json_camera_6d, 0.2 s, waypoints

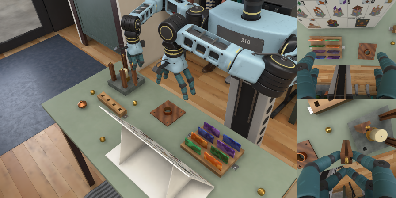R -59 -166 1257, 8 74 67, -39 -60 70, 14, tips 19 -15 130, 19 15 130, -19 5 130, -19 -5 130. L 94 -47 899, 10 73 67, -67 -45 59, 112, tips 19 66 131, 19 -66 131, -19 -66 131, -19 66 131. Base. Camera 895, -10 -73 -67
{"right": {"position": [-0.059, -0.166, 1.257], "rotation": [-0.918, 0.318, -0.238, -0.389, -0.597, 0.702], "gripper": 0.014, "thumb": [0.019, -0.015, 0.130], "index": [0.019, 0.015, 0.130], "middle": [-0.019, 0.005, 0.130], "ring": [-0.019, -0.005, 0.130]}, "left": {"position": [0.094, -0.047, 0.899], "rotation": [-0.736, 0.510, -0.445, -0.670, -0.453, 0.589], "gripper": 0.112, "thumb": [0.019, 0.066, 0.131], "index": [0.019, -0.066, 0.131], "middle": [-0.019, -0.066, 0.131], "ring": [-0.019, 0.066, 0.131]}, "base": [0.000, 0.000, 0.000]}

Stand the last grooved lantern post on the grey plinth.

{"right": {"position": [-0.056, -0.212, 1.313], "rotation": [-0.746, 0.499, -0.441, -0.660, -0.464, 0.591], "gripper": 0.000, "thumb": [0.019, -0.003, 0.125], "index": [0.019, -0.004, 0.121], "middle": [-0.019, -0.012, 0.120], "ring": [-0.019, 0.013, 0.120]}, "left": {"position": [0.094, -0.047, 0.899], "rotation": [-0.736, 0.508, -0.447, -0.670, -0.453, 0.588], "gripper": 0.112, "thumb": [0.019, 0.066, 0.131], "index": [0.019, -0.066, 0.131], "middle": [-0.019, -0.066, 0.131], "ring": [-0.019, 0.066, 0.131]}, "base": [0.000, 0.000, 0.000]}
